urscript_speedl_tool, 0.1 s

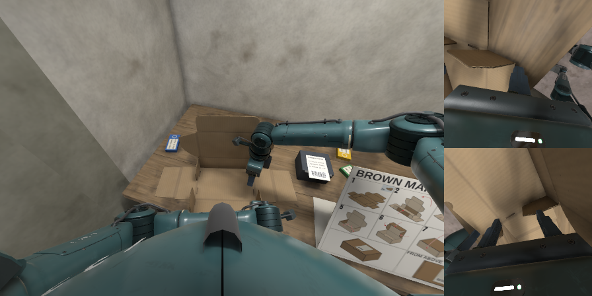R 119 546 358, -1 100 1, 36 -1 93, 74. L 110 606 203, 1 95 30, -3 30 -95, 0. Base. Head 0 48. Camera 631, 0 74 67, 100 0 0

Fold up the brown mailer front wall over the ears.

speedl(in_tool([0.000, 0.000, 0.000, 0.00, 0.00, 0.00]), a=5) # right
rq_move(83) # right
speedl(in_tool([0.000, -0.047, -0.035, 0.65, 0.03, -0.01]), a=5) # left
rq_move(254) # left
set_base([0.000, 0.000, 0.00])
set_head([0.00, 0.00])
